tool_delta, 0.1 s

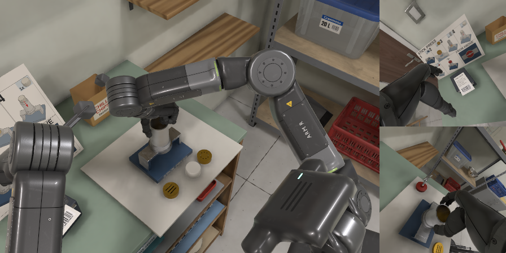R -73 703 608, 0 100 0, 65 0 76, 57, tips 14 11 124, 24 83 125, 6 83 125, -10 41 58, -22 41 52. L -273 561 336, 0 100 0, 87 0 -49, 96, tips 15 12 123, 21 -106 124, 4 -106 125, -13 -107 122, -28 -104 102. Base. Camera 858, 1 76 65, 100 -2 0

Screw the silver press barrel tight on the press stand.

R499500500500500440502t500498500i500500500m501501500r500500504l501498506 L500500500500500500500 B500500500
